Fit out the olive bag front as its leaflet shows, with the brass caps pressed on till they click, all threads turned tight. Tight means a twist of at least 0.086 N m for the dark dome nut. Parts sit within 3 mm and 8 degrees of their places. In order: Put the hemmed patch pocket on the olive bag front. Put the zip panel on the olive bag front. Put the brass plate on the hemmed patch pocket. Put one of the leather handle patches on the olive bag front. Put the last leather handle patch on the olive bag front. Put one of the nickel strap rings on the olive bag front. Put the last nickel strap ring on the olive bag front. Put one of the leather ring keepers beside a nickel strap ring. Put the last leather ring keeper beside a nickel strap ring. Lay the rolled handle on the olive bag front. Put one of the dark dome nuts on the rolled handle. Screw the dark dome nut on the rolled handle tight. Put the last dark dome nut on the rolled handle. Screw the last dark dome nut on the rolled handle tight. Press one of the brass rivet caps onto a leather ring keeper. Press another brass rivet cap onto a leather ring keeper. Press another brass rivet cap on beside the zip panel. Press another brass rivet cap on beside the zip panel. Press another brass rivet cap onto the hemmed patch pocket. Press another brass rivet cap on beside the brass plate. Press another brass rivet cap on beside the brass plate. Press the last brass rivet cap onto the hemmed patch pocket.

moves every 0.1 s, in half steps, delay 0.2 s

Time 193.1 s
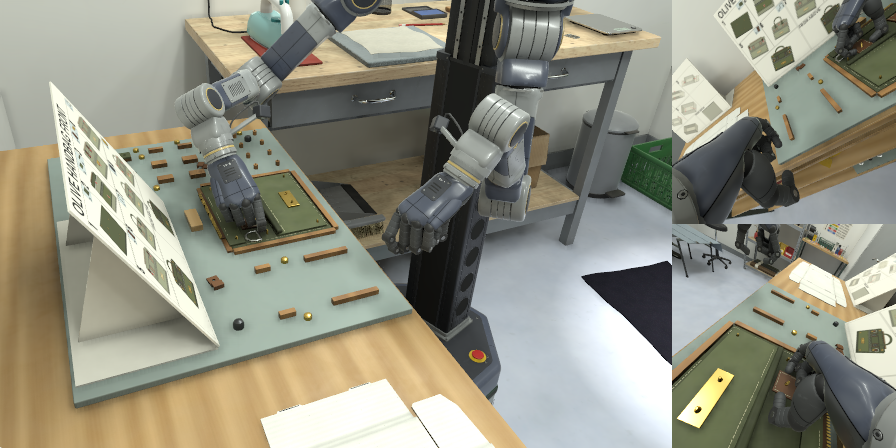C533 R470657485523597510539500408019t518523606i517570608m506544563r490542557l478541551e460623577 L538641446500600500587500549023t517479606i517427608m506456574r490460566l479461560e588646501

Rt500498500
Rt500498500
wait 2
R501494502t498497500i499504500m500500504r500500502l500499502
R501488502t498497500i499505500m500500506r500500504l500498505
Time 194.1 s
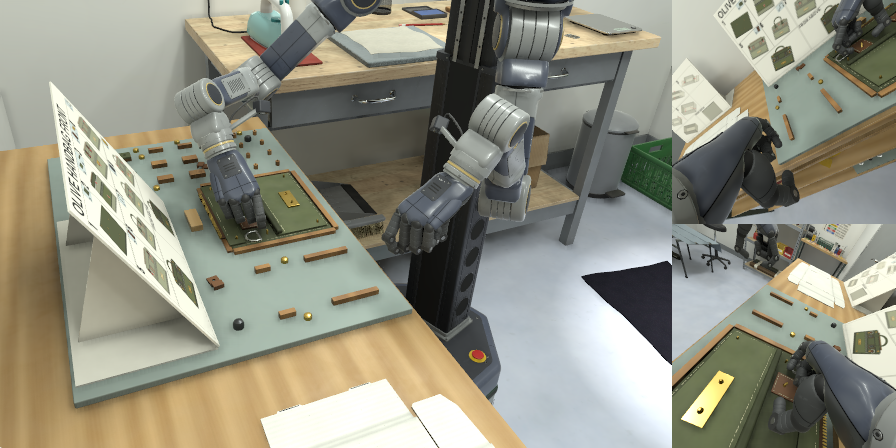C533 R470654485524597509538500407028t516517606i516576608m506544570r490541561l478539556e460622577 L538641446500600500587500549023t517479606i517427608m506456574r490460566l479461560e588646501

R474492554501548506500l500500502
R468498563499560507500r500500502l500500502
R465500567500566509500r500500502
R465500567502566510500
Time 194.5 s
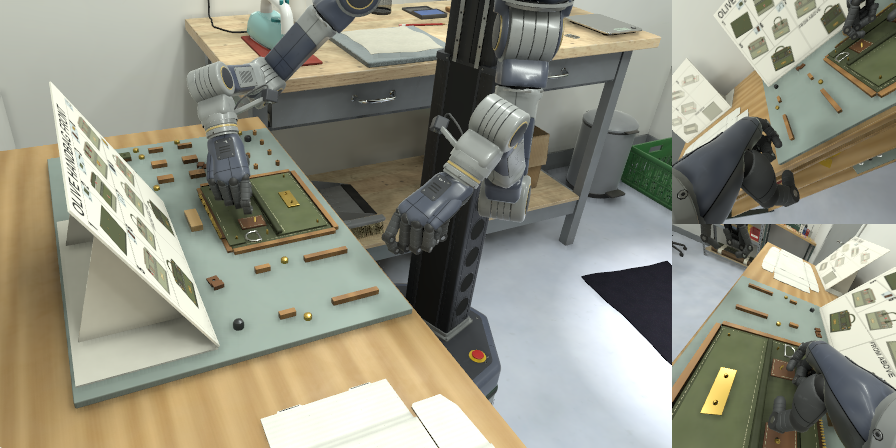C533 R465651494521598502508501400026t516519606i516575608m506544574r490541563l478539558e462626588 L538641446500600500587500549023t517479606i517427608m506456574r490460566l479461560e588646501

R467500566504566509500r500499501l501500501
R467500566503566507500r500499501
R465500567506566508500e560526521
R465500567508566507500e551520510
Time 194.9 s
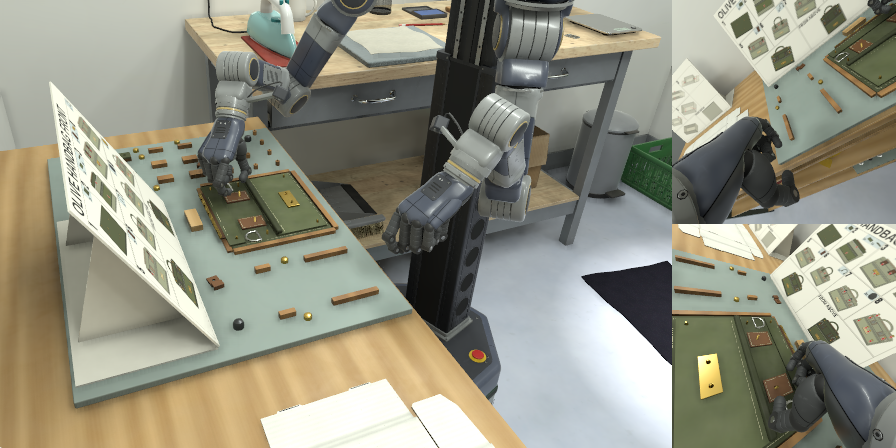C533 R456651508514599493458500409026t516519606i516575608m506544574r490541565l479539559e476637601 L538641446500600500587500549023t517479606i517427608m506456574r490460566l479461560e588646501

R464502565510566507500e544518499
R466504564509566505500e533514496
R464502565509566505500
R464502565511566504500
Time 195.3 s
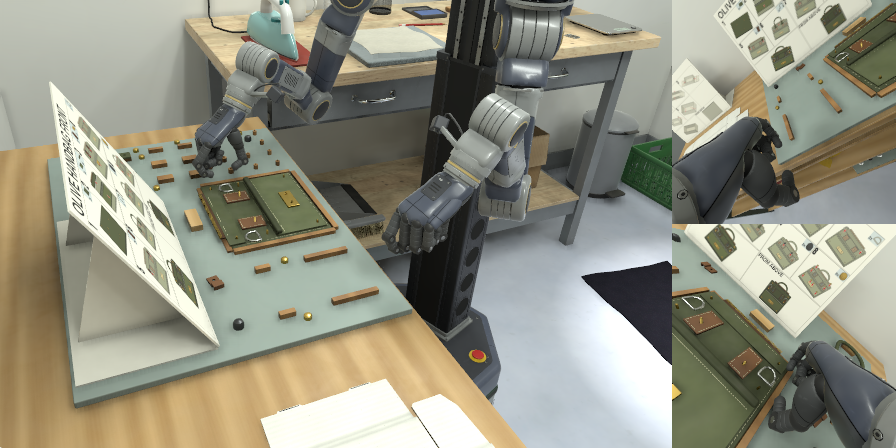C533 R448651523505600492419500442026t516519606i516575608m506544574r490540566l479539559e489642604 L538641446500600500587500549023t517479606i517427608m506456574r490460566l479461560e588646501

R468502563512564501500
R470502558512558501500
R476502542509544500500
R484502527504528500500
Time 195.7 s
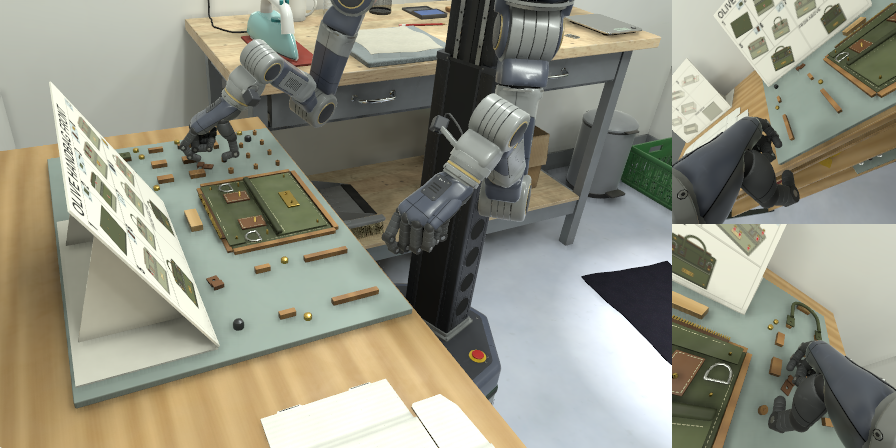C533 R440651537501600497401500488026t516519606i516575608m506544574r490540566l479539559e492644602 L538641446500600500587500549023t517479606i517427608m506456574r490460566l479461560e588646501

R493500514503514501500
hold
hold
hold
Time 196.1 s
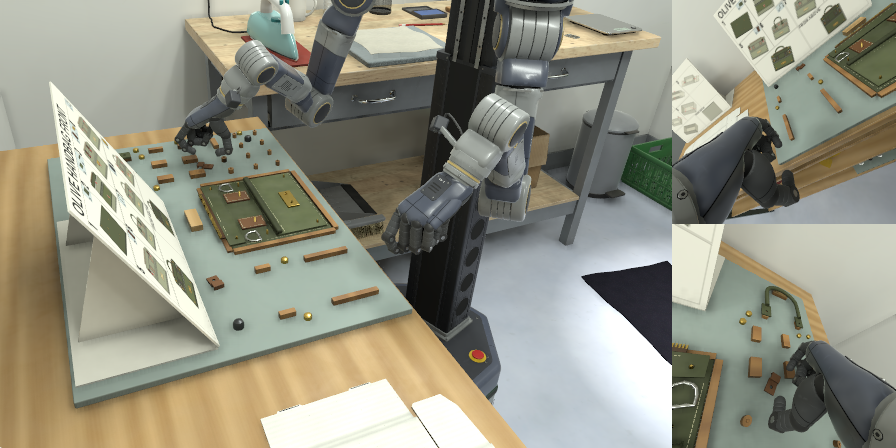C533 R436652542500600500400500507026t516519606i516575608m506544574r490540566l479539559e490643601 L538641446500600500587500549023t517479606i517427608m506456574r490460566l479461560e588646501

hold
R501506497
R500512496501498502500
R500518491e506500504
R500520491500500504500e506502504
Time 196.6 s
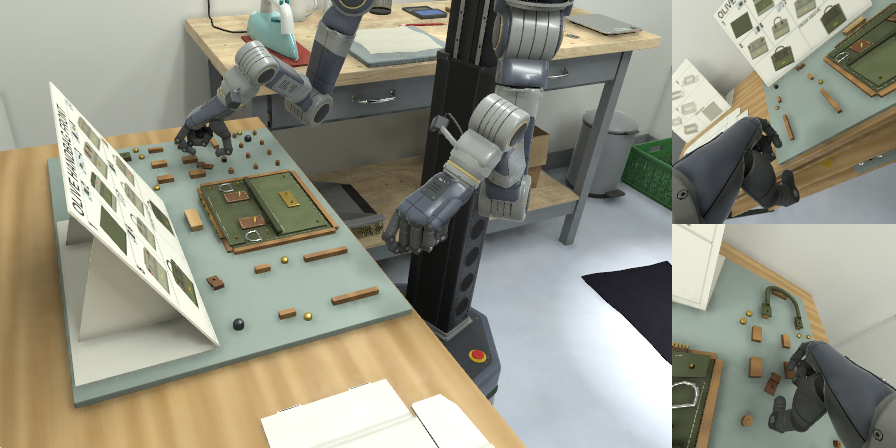C533 R436652542500600500400500507026t516519606i516575608m506544574r490540566l479539559e489643601 L538641446500600500587500549023t517479606i517427608m506456574r490460566l479461560e588646501

R499520494e512504501
R501518497
R501512502
R502508504
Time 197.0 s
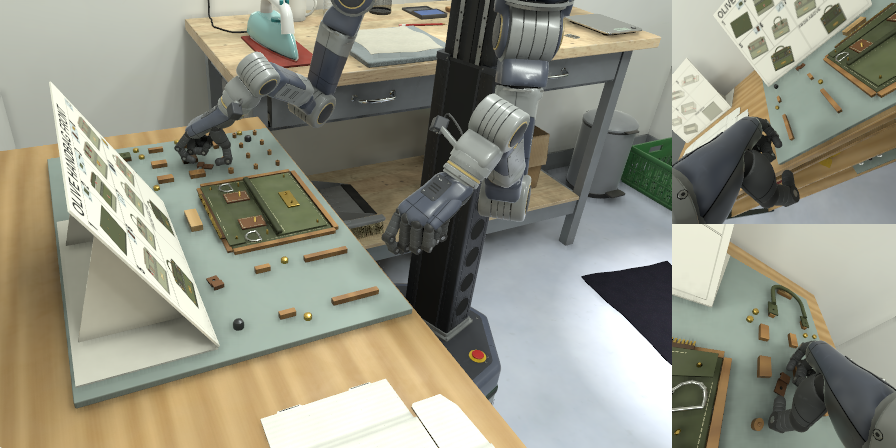C533 R436657540498600500400498506026t516519606i516575608m506544574r490540566l479539559e492644601 L538641446500600500587500549023t517479606i517427608m506456574r490460566l479461560e588646501

R501504502
hold
hold
Rt501505500i501495500
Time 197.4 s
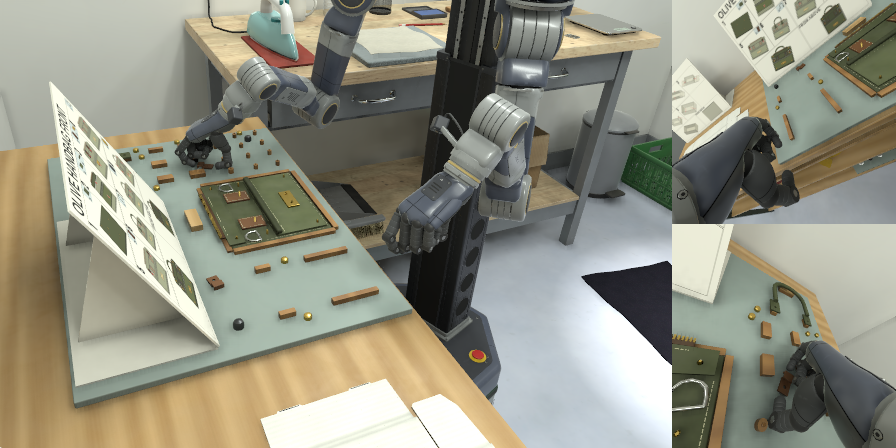C533 R436658540497600500400497506026t516519606i516575608m506544574r490540566l479539559e494644601 L538641446500600500587500549023t517479606i517427608m506456574r490460566l479461560e588646501

hold
hold
Ri500495500
Ri500495500
Rt500499500i500495500
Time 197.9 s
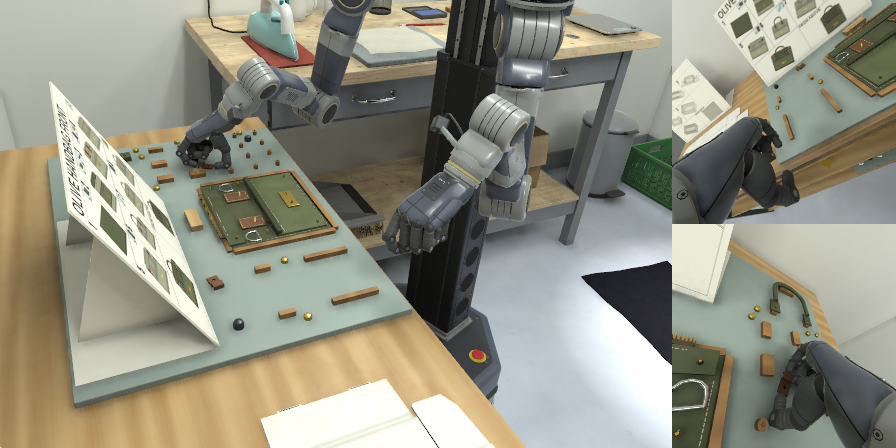C533 R436658540498600500400498506021t517521606i517571608m506544574r490540566l479539559e494644601 L538641446500600500587500549023t517479606i517427608m506456574r490460566l479461560e588646501

Rt500497500i501495500
Rt500501500i500499499
Rt500505500i500498499m500500498r500500498l500500498
Rt500508499i500496498m500500497r500500497
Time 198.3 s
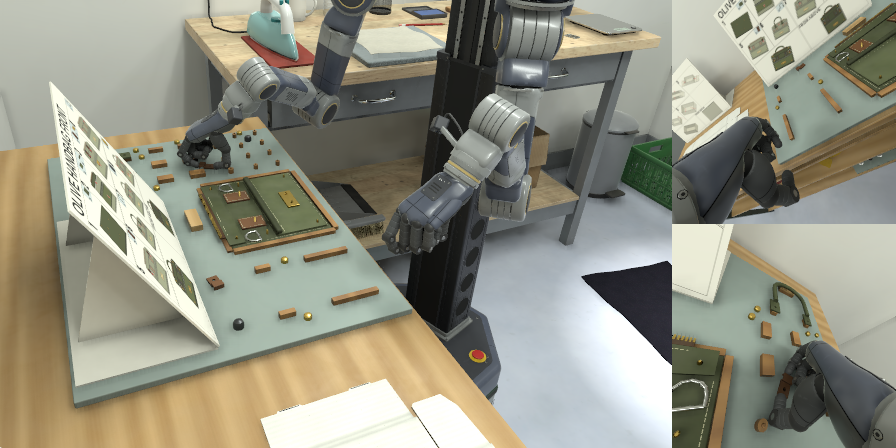C533 R436658540497600500400497506019t517522606i517567608m506544574r490540566l479539559e494644601 L538641446500600500587500549023t517479606i517427608m506456574r490460566l479461560e588646501

Rm500500497l501500497
Rm500500497r500500497
Ri501494498m500500497r500500497l501500497
Rm500500497
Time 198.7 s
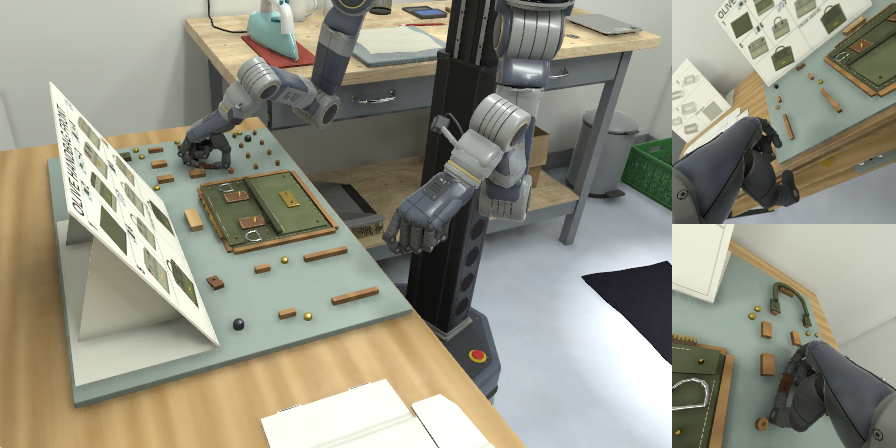C533 R436658540498600500400498506017t517524606i517567608m506544571r490540563l479539557e494644601 L538641446500600500587500549023t517479606i517427608m506456574r490460566l479461560e588646501

Rt500504499m500500497r500500497l500500498
R502502504m500500497l500500498
R506502508
R512502512m500500497r500501498l500501498
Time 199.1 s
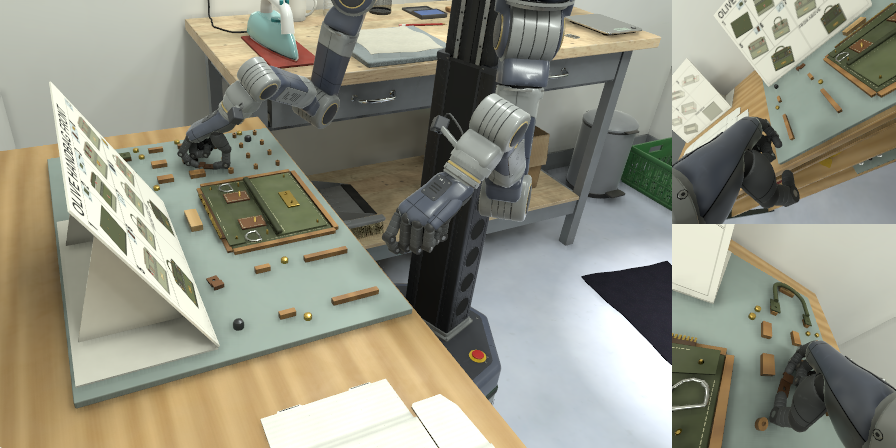C533 R436658539498600500400498506016t517524606i517567608m506544568r490540560l479539555e494644601 L538641446500600500587500549023t517479606i517427608m506456574r490460566l479461560e588646501

R516502515
R515502513
Rm500501498r499501499l500501499
hold
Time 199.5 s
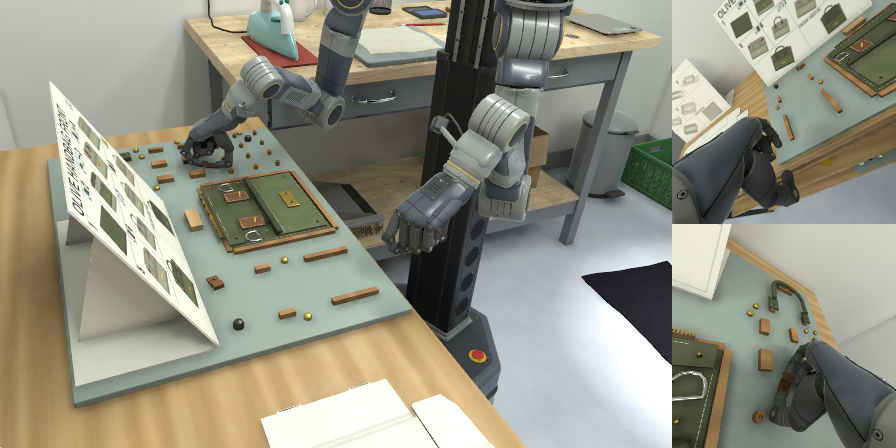C533 R437658541497600500400497506016t518525606i517568608m506544565r490541558l479540553e498645601 L538641446500600500587500549023t517479606i517427608m506456574r490460566l479461560e588646501

hold
Rt500502499i501497499
Rt501500500i500499500m500499501r501500500l500499500
Rt500498500i500501500
Rt499496500i499503500
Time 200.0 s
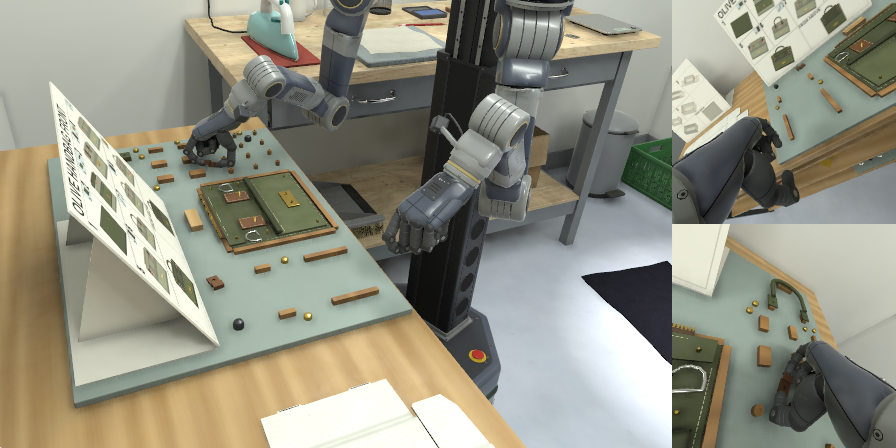C533 R439658542497600500400497506017t518525606i517568608m506545562r490542557l478541551e500646601 L538641446500600500587500549023t517479606i517427608m506456574r490460566l479461560e588646501

hold
hold
Ri500502501
Ri500502501
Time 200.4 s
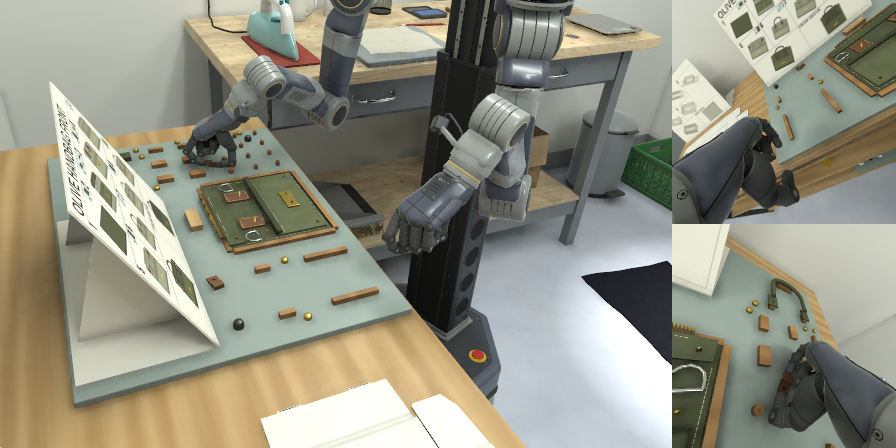C533 R439658542497600500400497506019t517522606i517569608m506544563r491542557l478540552e500646601 L538641446500600500587500549023t517479606i517427608m506456574r490460566l479461560e588646501

Rt500498501
Ri499503501
hold
R503498501
R503494501
R501486502500498500500
R501478502500496500500t500502500m500500504r500499502l500500503
R501476502500488500500i500499499m500500506r500497503l501499503
